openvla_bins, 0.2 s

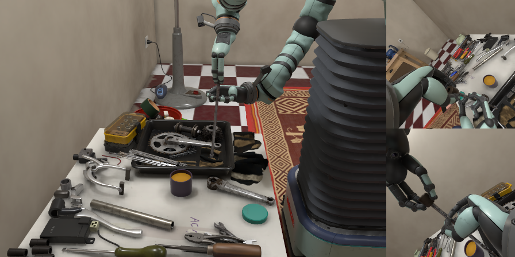R 58 -75 926, -45 42 -79, -90 -21 39, 0, tips 16 29 91, 16 44 92, 5 38 53. L 66 -132 900, 1 89 46, 18 -46 87, 13, tips 13 -26 104, 18 -52 105, 3 -52 106. Camera 969, 0 -89 -46

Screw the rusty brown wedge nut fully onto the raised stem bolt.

128 128 128 128 128 128 1 128 128 128 128 128 128 128 128 128 127 128 128 128 129 128 2 128 128 128 128 128 128 128 128 128
